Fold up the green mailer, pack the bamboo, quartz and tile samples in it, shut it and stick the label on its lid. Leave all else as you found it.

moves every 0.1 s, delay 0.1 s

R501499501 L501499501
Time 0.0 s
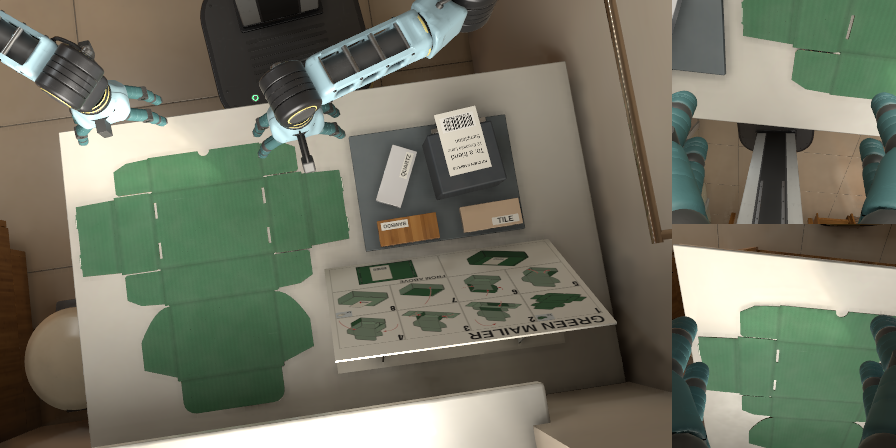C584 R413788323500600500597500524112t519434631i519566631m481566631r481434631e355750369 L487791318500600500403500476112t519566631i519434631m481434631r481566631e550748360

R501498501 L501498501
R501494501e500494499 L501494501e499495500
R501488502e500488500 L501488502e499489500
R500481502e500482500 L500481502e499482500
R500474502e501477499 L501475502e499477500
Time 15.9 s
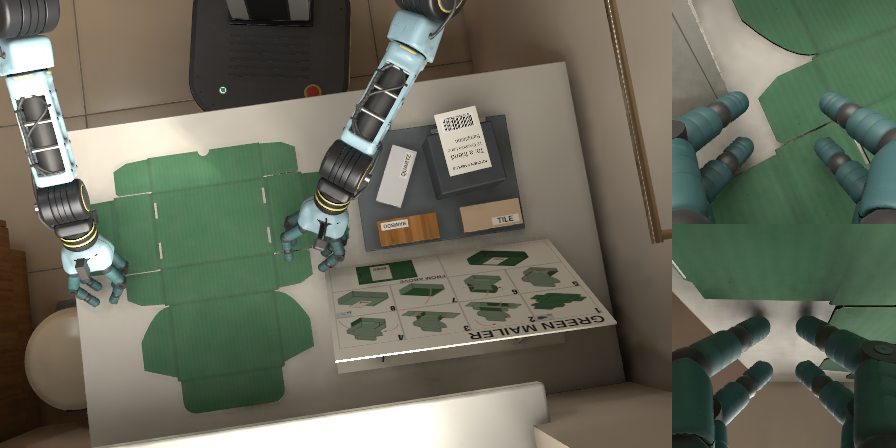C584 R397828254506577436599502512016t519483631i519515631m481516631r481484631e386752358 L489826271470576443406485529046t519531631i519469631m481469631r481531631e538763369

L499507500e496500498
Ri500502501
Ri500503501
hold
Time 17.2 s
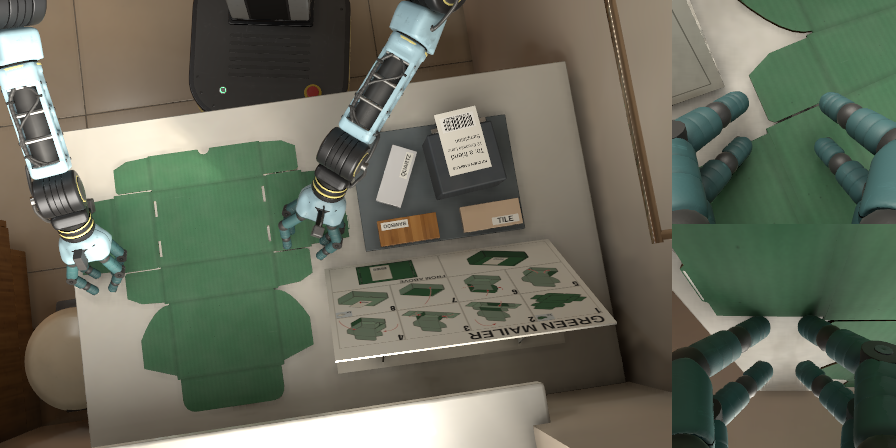C584 R396828262508582443599500513018t519483631i519518632m481516631r481484631e377756364 L488827279470578445406484529046t519531631i519469631m481468632r481531631e541765374

R496501536503499500500 L496500536510499502500
R496502536503499500500i500501500 L496500536510499502500m500500499
R496502535503499501500 L496500536511500502500m500501499
R496501535504499501500 L496500536511500502500e511498510
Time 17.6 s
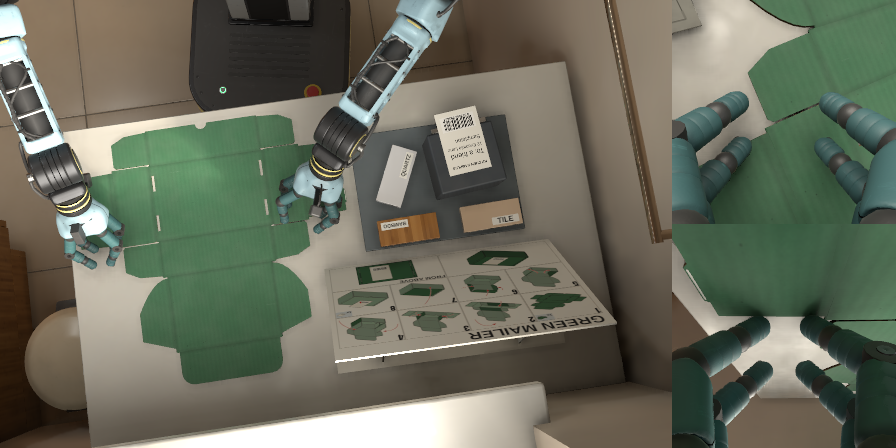C584 R394828276508583445599500514019t519483631i519518631m481516631r481484631e367759374 L486827293469584456406478526046t519531631i519469631m481468631r481531631e545766379

R496501535 L496500536510500501500e511498509
R496501535504500500500i500500501 L496500536510500501500
R496501535503500500500 L496500536510500502500
R496501535504500501500i500499500 L496500536510500502500
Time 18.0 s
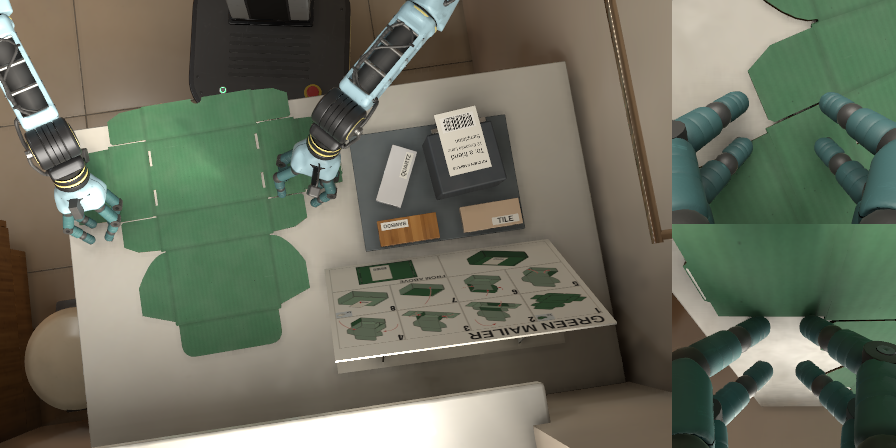C584 R393828286508585448599500514018t519483631i519518632m481516631r481484631e360759382 L485827304468587464406475523046t519531631i519469631m481469631r481531631e549766383

R498494528 L498495522510499503500
R502480515 L502485499511498504500
R511473513500499500500 L506481479510495507500
R520479524499499500500 L507486473508491511500
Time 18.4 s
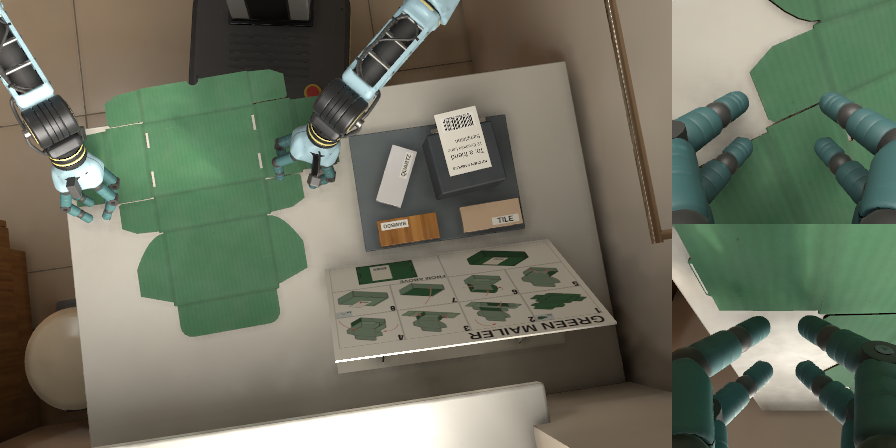C584 R394823293507586450599500514018t519483631i519517632m481516631r481484631e355757386 L485823306464590474407468517046t519531631i519469631m481469631r481531631e550765382

R527490539498499499500 L508494475506488514500
R531496549498499499500 L508498478504486516500
R532498553498499499500 L508499479503485516500
R532499554498499500500 L508500479503485516500
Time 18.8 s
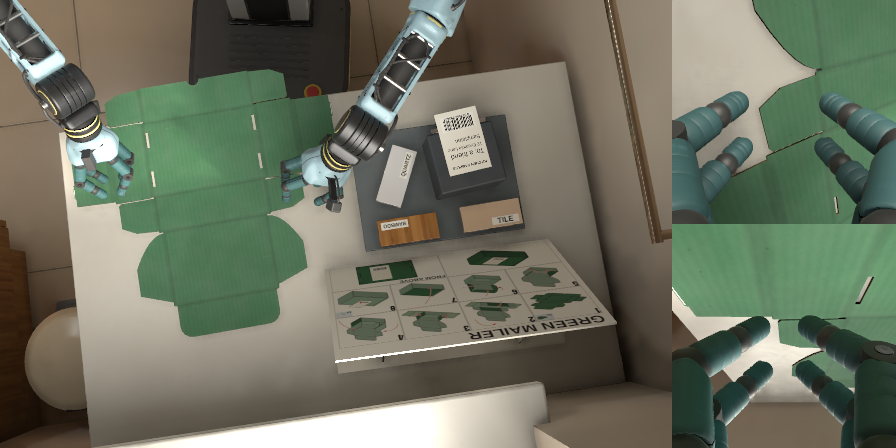C584 R404821307508585448599500515018t519483631i519517632m481516631r481484631e352758394 L487822298453584473413451501046t519531631i519469631m481469631r481531631e548765380

R532500553498499500500 L509501478504485516500
R532500552498499499500 L508501478504485516500
R532500553498499499500 L508501478504485516500
R532499553498499499500 L508500478504485516500
